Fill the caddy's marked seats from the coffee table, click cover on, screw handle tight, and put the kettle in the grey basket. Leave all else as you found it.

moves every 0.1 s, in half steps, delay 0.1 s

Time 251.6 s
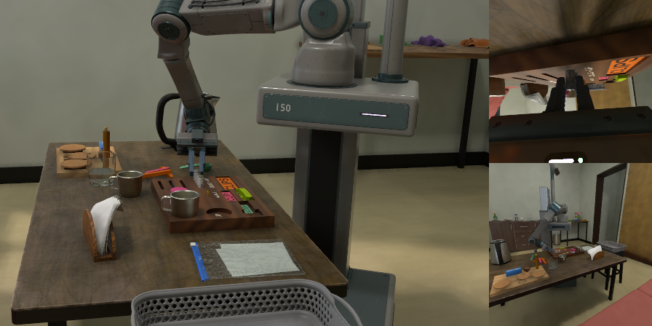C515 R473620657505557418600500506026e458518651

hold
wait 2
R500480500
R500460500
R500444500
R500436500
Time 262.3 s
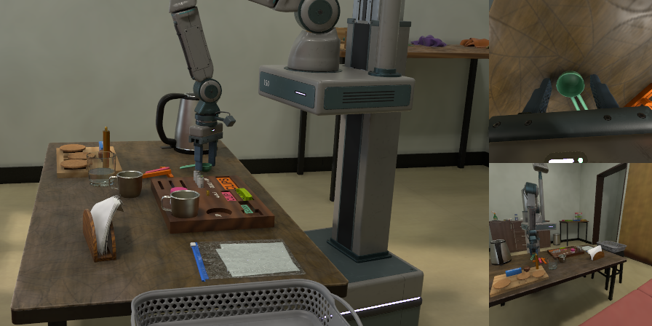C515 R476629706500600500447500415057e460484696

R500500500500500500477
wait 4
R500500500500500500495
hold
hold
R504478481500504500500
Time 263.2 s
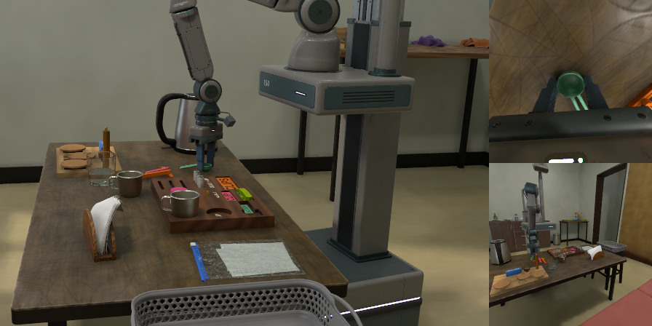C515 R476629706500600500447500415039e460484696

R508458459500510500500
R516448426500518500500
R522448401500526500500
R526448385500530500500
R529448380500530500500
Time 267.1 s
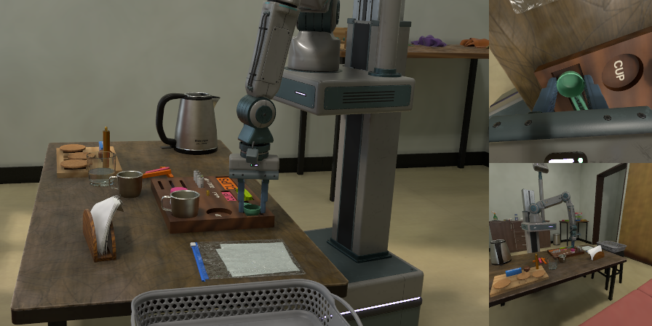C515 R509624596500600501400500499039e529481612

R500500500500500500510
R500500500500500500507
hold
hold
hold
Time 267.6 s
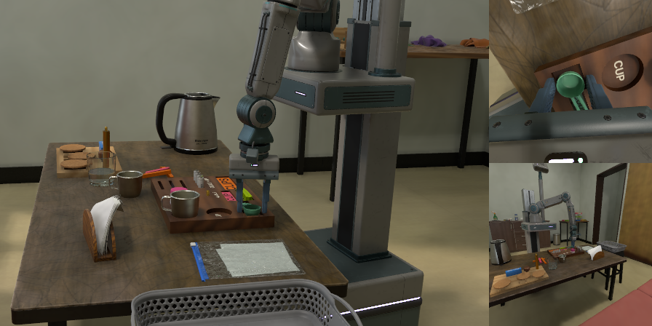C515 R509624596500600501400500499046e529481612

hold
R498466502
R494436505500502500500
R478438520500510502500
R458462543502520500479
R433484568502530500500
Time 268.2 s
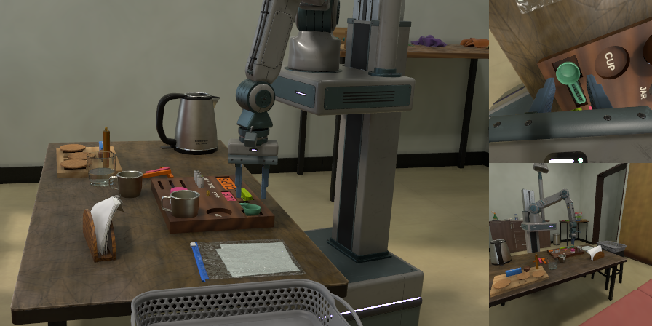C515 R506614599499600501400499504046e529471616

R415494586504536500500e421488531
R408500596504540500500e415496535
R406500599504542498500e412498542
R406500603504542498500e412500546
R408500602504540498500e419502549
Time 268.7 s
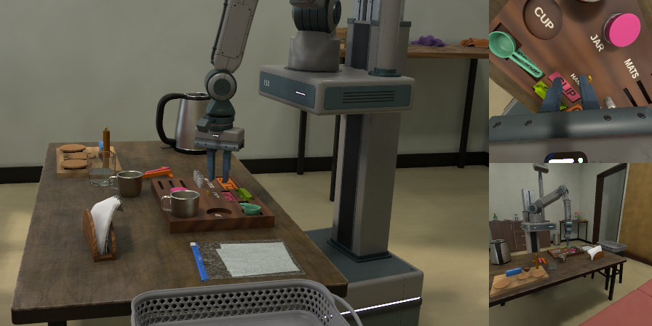C515 R483612623502600504408500538025e506469627

R412500602504542498500e425506550
R413500604504542500500e431510550
R415500606504540498500e435512549
R417500605502540498500e439520547
R417500605502542498500e443520548
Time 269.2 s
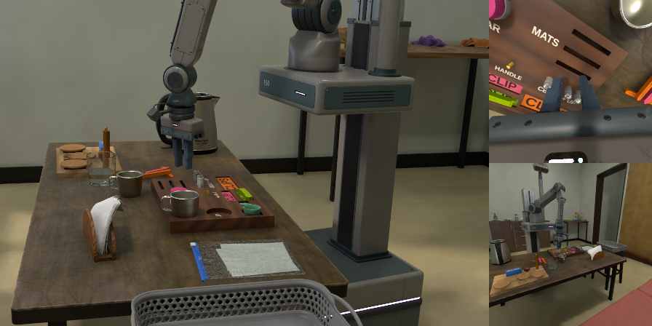C515 R461612651506600506428500569025e487472640

R419500607504542498500e445524548
R423500605504540498500e447528548
R430500596502536498500e453528545
R446500574500528498500e466524536
R465500548500518500500e478518524
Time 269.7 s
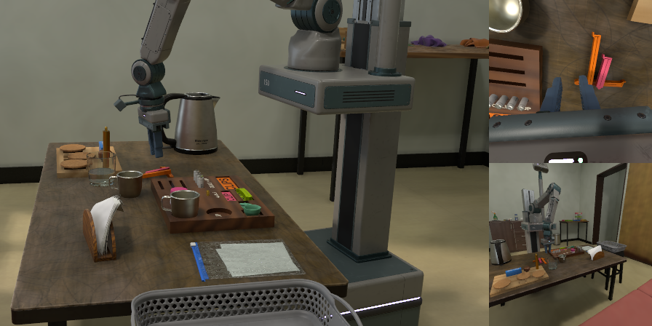C515 R443612676510599505455500589025e476478651

R484498522500508500500e491506511
Re496504502
R500500500
hold
hold
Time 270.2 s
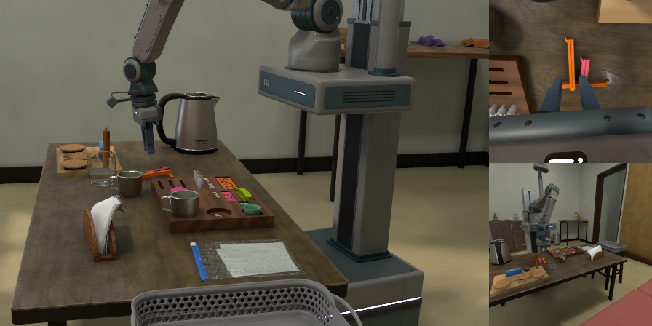C515 R438612682511599504462500593025e473480654

hold
R502500498
hold
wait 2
R490512497500504500500
R477528496502506500500
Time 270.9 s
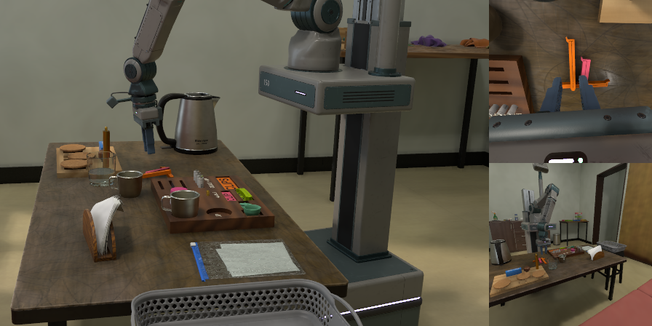C515 R438612682511599504462500593025e473480654

R471550495502508500500
R473562495500508500500
R486562498
R496550500
R502534502
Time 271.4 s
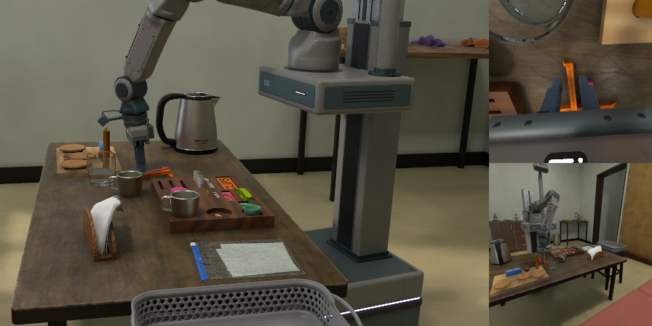C515 R433627681511599504468500595025e468495654

R502520502
R500508500
hold
hold
R500500500500502500483
hold
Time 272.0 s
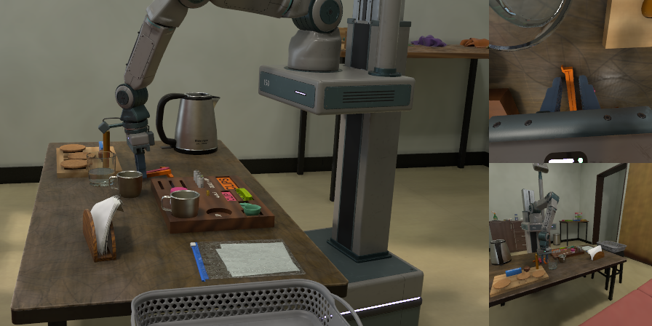C515 R433630681511599504468500595025e468497655

R500500500500500500500
hold
hold
hold
R518474496500512500500
R539448488500528502500
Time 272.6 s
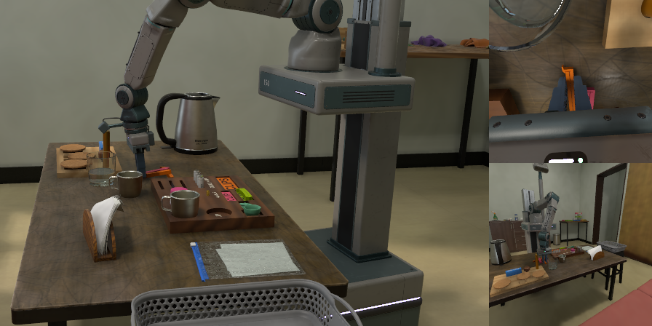C515 R433630681511599504469500595010e468497655

R568428477498552504500e536414478
R595428470499572506500
R615440464501586506500
R623458463501592506500e544422493
R615482464500588504500e527446507
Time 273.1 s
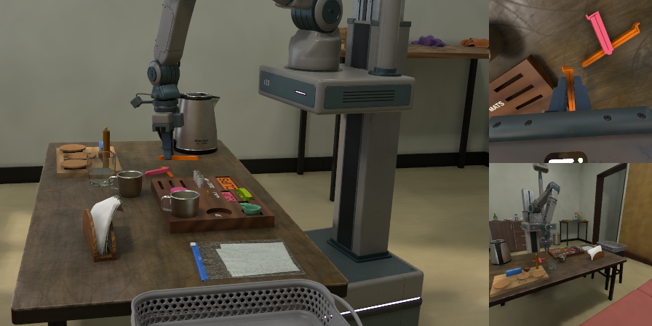C515 R459612672505600498536500593010e479471651

R605500469502580502500e530480477
R603512471504578502500e552514424
R613524466504584504500e568534398
R607528468504582504500e565542411
R578524480504562502500e546530441
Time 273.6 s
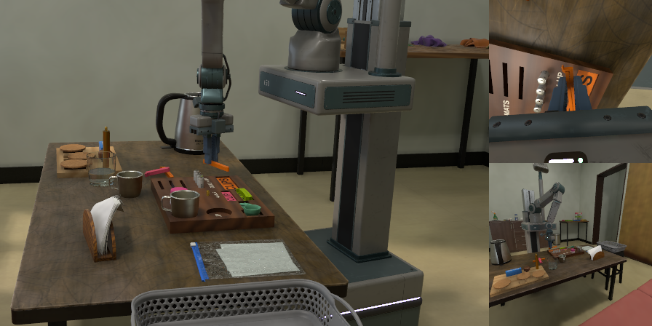C515 R485615664501600499587500550010e489472638

R547514487502538502500e527518467
R522506496502518500500
hold
hold
R500500498
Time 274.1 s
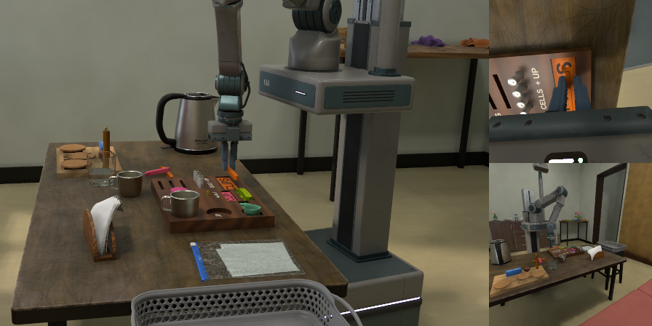C515 R494617662500600501596499527010e496476630

R500504498
R502514498498502500500
R502522500
R502524500500502500500
R502522500
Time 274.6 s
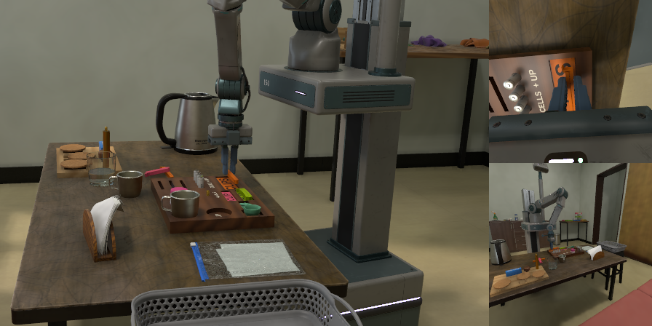C515 R494621662500600500597500526010e495481628

R502516500
R500510500
hold
R500502500
hold
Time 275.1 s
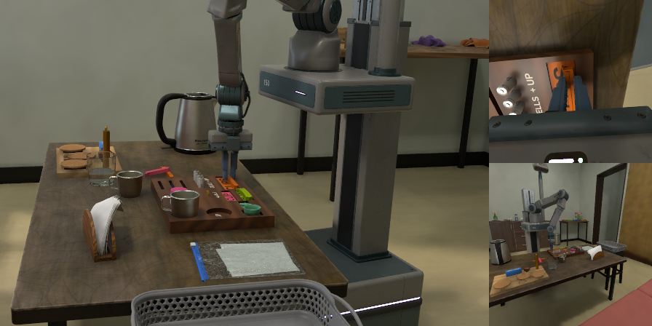C515 R494624662500600500597500526010e495483627

hold
R500500500500500500504
hold
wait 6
R500470502
R496442502500498500500
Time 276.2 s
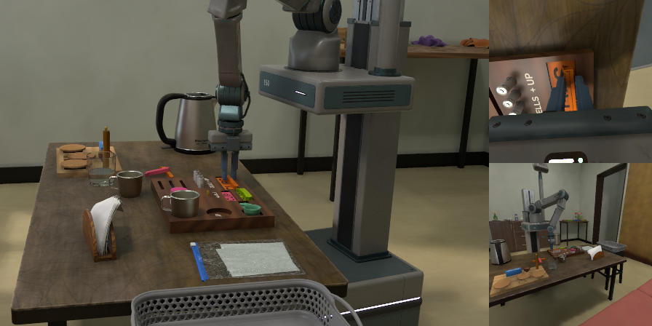C515 R495623662500600501597500526014e496481628

R479438510498484500500
R458456521496468498513
R431478536494444497500e447472566
R411492548491424495500
R395500555491414493500
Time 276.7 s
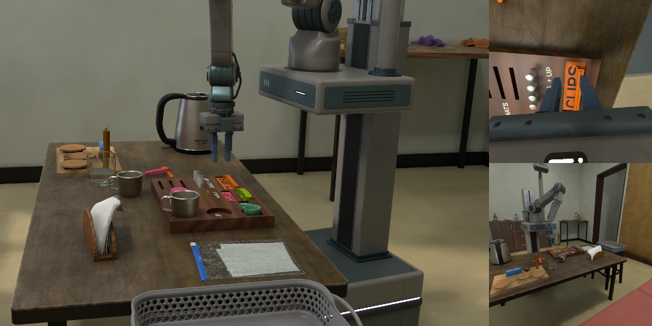C515 R484612667502600497584500554027e487470642

R394500558493410493500
R394500562495410490500e454526543
R396498561497410490500e467540516
R400498561499412490500
R409500556501420490500
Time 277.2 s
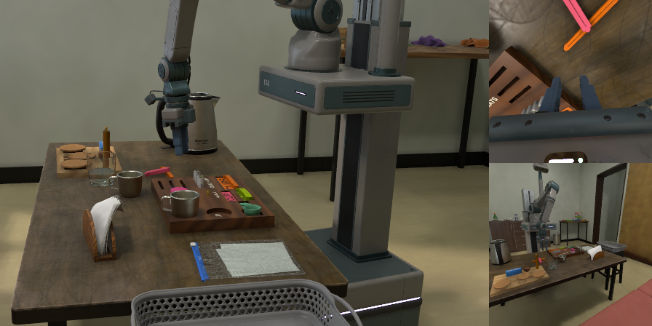C515 R458612681513599496526500597027e476474653

R432500541501440492500
R456500525502462496500
R479500512502482498500
R494500505
hold
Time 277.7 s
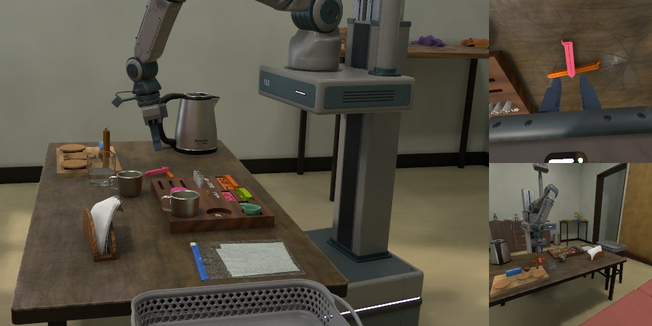C515 R443612691519598505478500598027e471482656

hold
R496516496500500500503
R492534497
R492556499
R496568498e482558504
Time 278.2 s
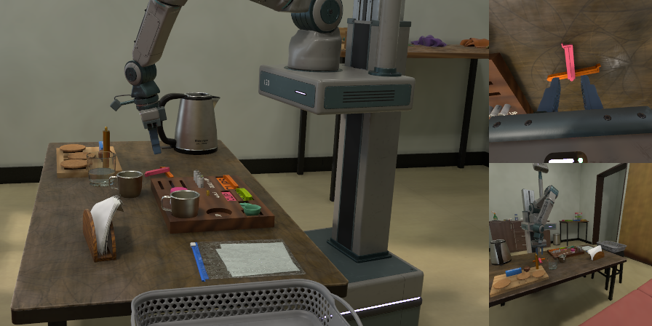C515 R442616691519598505478499598030e469488656

R502560500e486550503
R504540502e490532505
R504520502e494514505
R502514500e496506504
Re498504502
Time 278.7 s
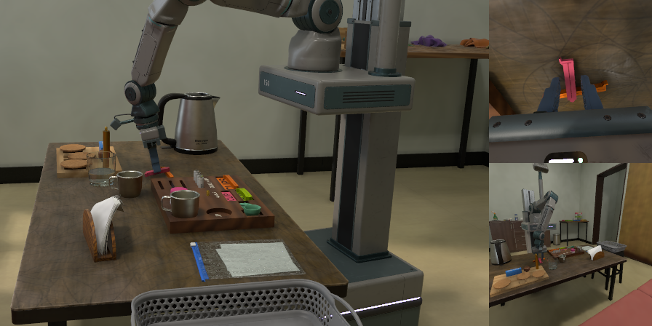C515 R442628691519598505478499598030e467496657

hold
R502498500500500500480
hold
R500500500
hold
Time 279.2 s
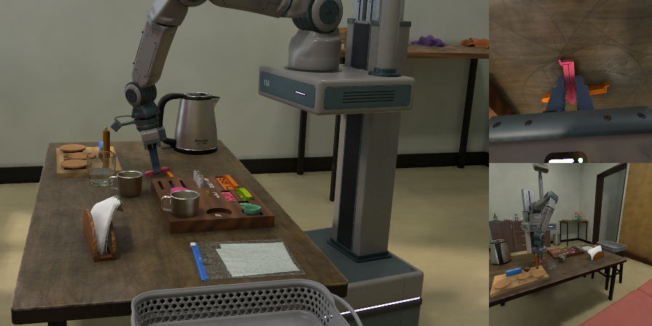C515 R442629691519598505478499598014e467496657

hold
hold
R502496498
R511478489500508502500
R521456474498518502500
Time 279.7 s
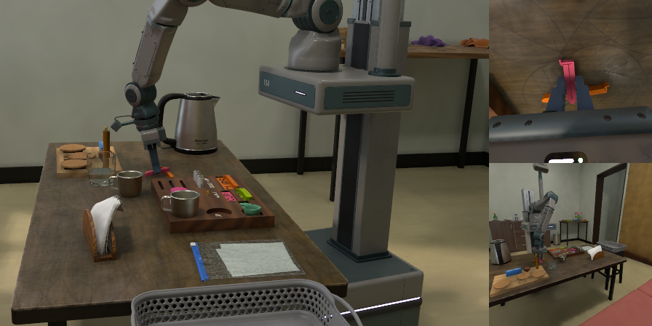C515 R442628691519598505478499598014e467496657

R541438449498532504500e537430468
R559432429501546506500e553420454
R569432416501556506500e565416451
R573436412501560506500e572420454
R577448409501562506500e575430454
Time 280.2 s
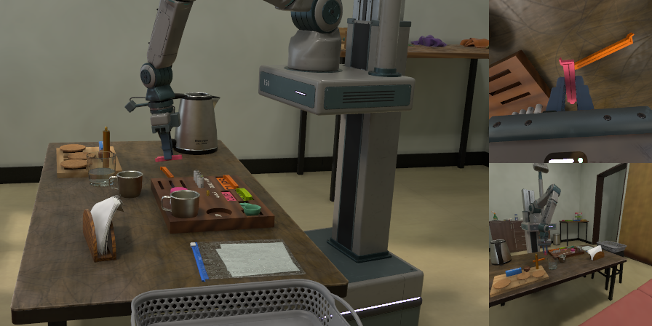C515 R454613676515599499512499599014e477478649

R580462405503564506500e579442451
R582482401503566508500e579460449
R584494401505566508500
R586500402507568505500
R584500402506568503500
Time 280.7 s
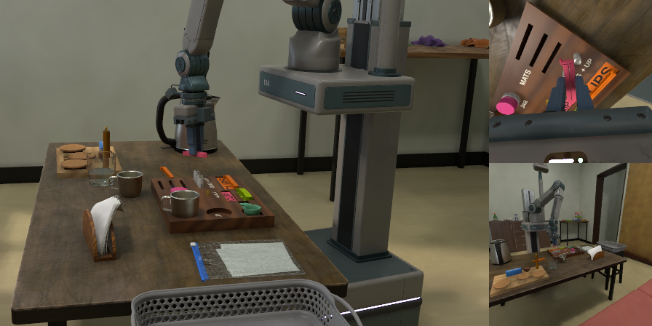C515 R477605648505600496570499572014e503463633

R581504407506564503500
R573510416506558503500
R554532438504544502500
R532554462502528502500
R514556482
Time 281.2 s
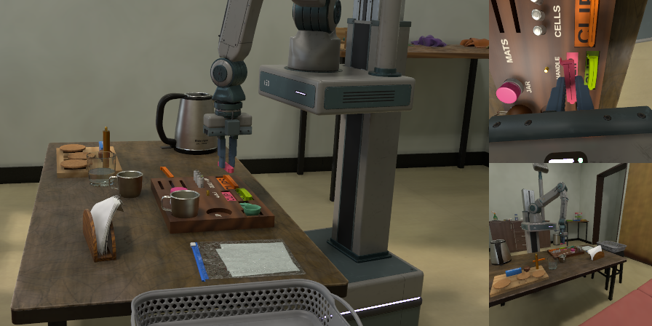C515 R495610627501600500596499529014e516467623

R505544493500504500500
R500524498
hold
hold
hold
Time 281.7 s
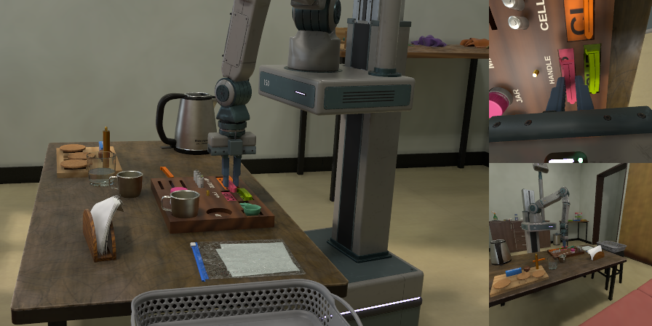C515 R496617626500600501597499526014e515473620

hold
hold
R498498502
hold
R500500502
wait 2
R498510500
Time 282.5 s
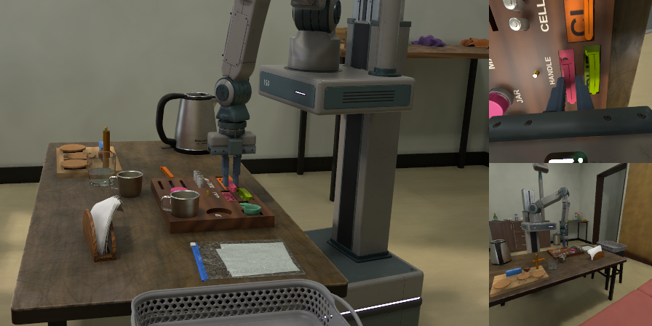C515 R496617626500600501597499526014e515473620

R498520500
R498526500498500500500
R500524500
R500518500
R500512500
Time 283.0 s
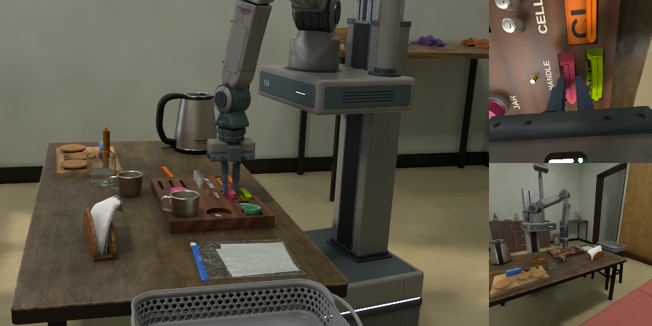C515 R496623626500600500597500526014e517479616

R500506500
hold
hold
R500502500500500500510
R500502500500500500504
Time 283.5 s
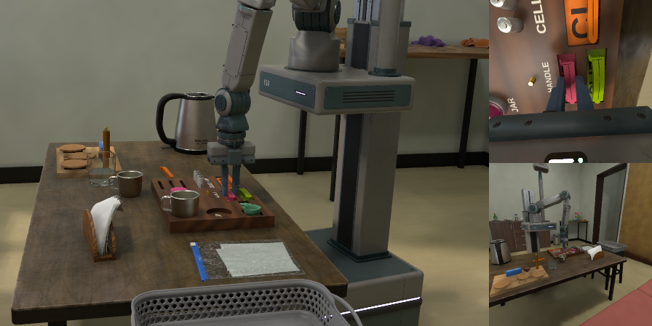C515 R495624626500600500597500526014e517480616

hold
hold
hold
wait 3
R488482517
R472462535
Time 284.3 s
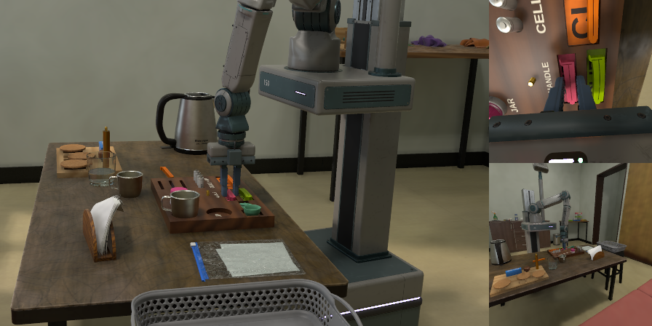C515 R495623627500600500597500526018e517479616

R448448562500498500500
R431444586500496500500
R422446601500496500500
R421452605500496500507
R419470609502496500500e438492545
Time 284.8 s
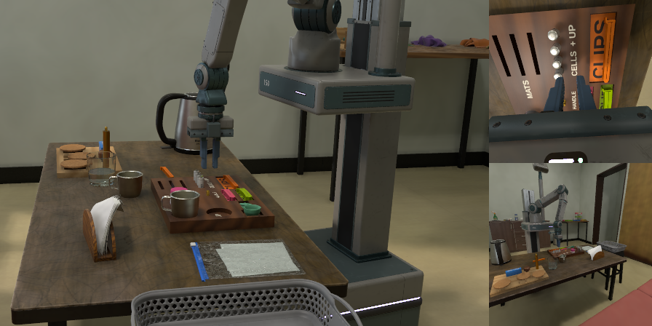C515 R480610647500600500596500528018e507470625

R420488615502496500500e430514544
R420506617500496500500e421530547
R422516617500496502500
R426522615500496502500
R433524608500496500500
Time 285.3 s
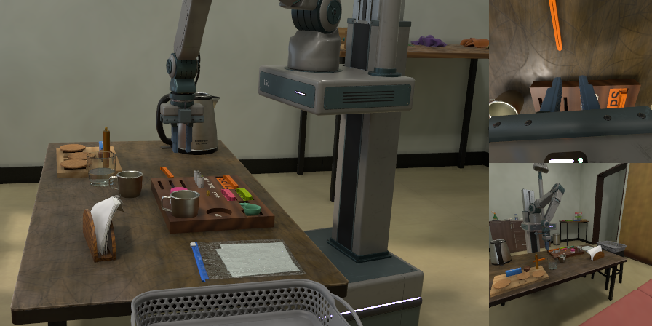C515 R457610680500600500595500532025e483476642

R449520584
R466512554500498500500e469526527
R483504526
hold
hold
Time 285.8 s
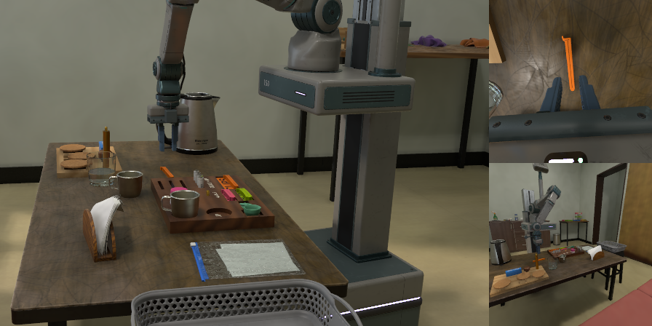C515 R449613694501600500594500534025e475482650

hold
hold
hold
R500500498
hold
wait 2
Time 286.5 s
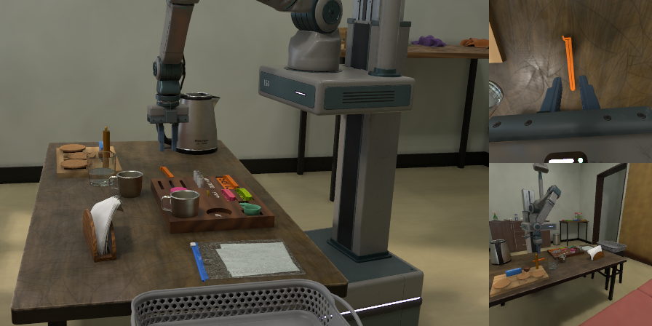C515 R450613693500600500594500534025e475482649

R500510500
R502524500
R502544500
R500558500
R500562500
R500554500
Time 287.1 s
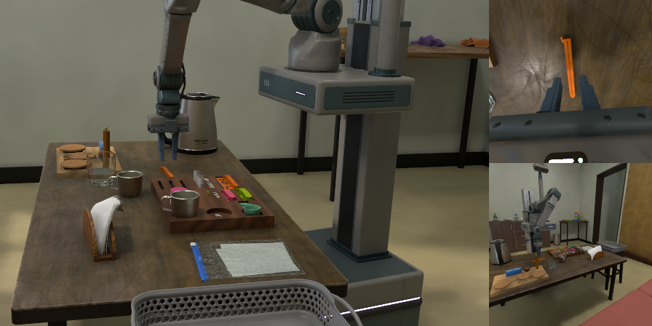C515 R450622693500600500594500534025e472489650

R500536500502500502500
R500520500
R500508500
hold
hold
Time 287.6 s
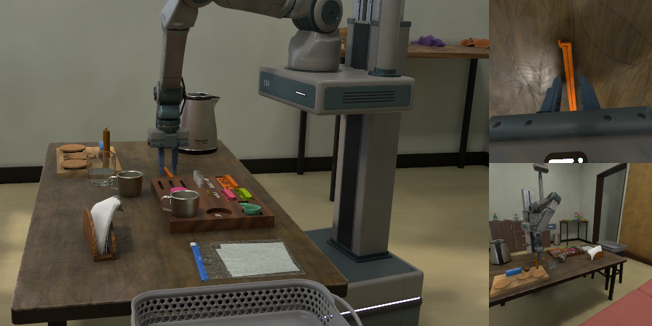C515 R450630693500600501594500534025e470496651

R500500500500500500483
hold
hold
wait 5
R500498502
hold
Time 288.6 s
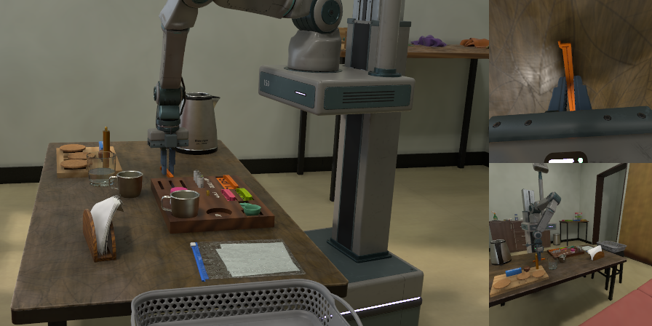C515 R450630693500600501594500534010e470496651

hold
hold
R506480495500488500500e511486487
R513460489500474500500e520468480
R524446475500448500500e531456471
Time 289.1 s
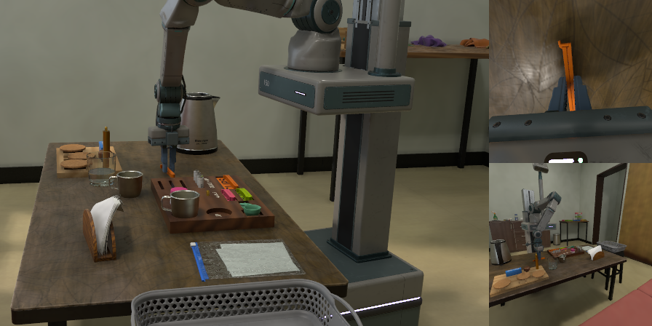C515 R450627693500600501592500539010e471495650

R537444468500424500500e544454457
R544442459500410500500e553452452
R548442457500404500500e561452449
R546444457500400500500e565454451
R545448455500398500500e568458455
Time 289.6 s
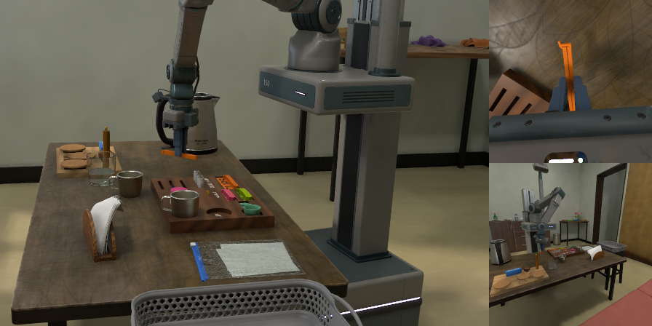C515 R462611682499600500533500595010e486480636

R547462455500400500500e566468457
R548476459502400500500e564482457
R548488457502400500500e564496455
R548496457500400500500e563506453
R548500457500400500500e566512455
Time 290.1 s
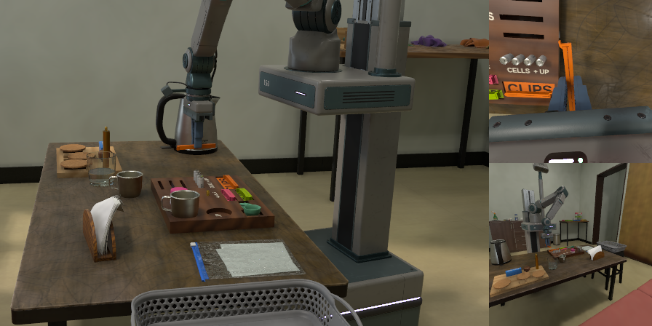C515 R474605670499600500445500583010e504476624

R548502457500400500500e570514456
R546500457500400500500e576516458
R546500457500402500500
R544504459500406500500
R542510463500414500500
